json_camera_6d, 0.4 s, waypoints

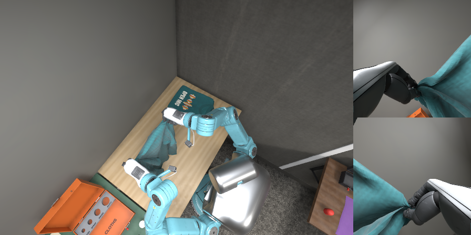R -53 6 806, -39 15 91, -76 -62 -22, 0, tips 15 28 124, 21 43 123, 4 44 124. L -185 196 719, -38 14 91, 76 61 22, 0, tips 16 -35 124, 22 -50 126, 4 -47 126. Base. Camera 1385, -2 -42 -91
{"right": {"position": [-0.053, 0.006, 0.806], "rotation": [-0.527, 0.774, -0.351, -0.757, -0.615, -0.219], "gripper": 0.000, "thumb": [0.015, 0.028, 0.124], "index": [0.021, 0.043, 0.123], "middle": [0.004, 0.044, 0.124]}, "left": {"position": [-0.185, 0.196, 0.719], "rotation": [0.529, -0.777, 0.342, 0.760, 0.613, 0.217], "gripper": 0.000, "thumb": [0.016, -0.035, 0.124], "index": [0.022, -0.050, 0.126], "middle": [0.004, -0.047, 0.126]}, "base": [0.000, 0.000, 0.000]}

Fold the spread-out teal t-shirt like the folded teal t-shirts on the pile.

{"right": {"position": [-0.053, 0.006, 0.806], "rotation": [-0.527, 0.774, -0.352, -0.757, -0.615, -0.219], "gripper": 0.000, "thumb": [0.020, 0.069, 0.105], "index": [0.017, 0.021, 0.109], "middle": [0.005, 0.033, 0.117]}, "left": {"position": [-0.185, 0.196, 0.719], "rotation": [0.529, -0.777, 0.342, 0.760, 0.613, 0.218], "gripper": 0.000, "thumb": [0.021, -0.075, 0.102], "index": [0.018, -0.021, 0.109], "middle": [0.006, -0.033, 0.117]}, "base": [0.000, 0.000, 0.000]}
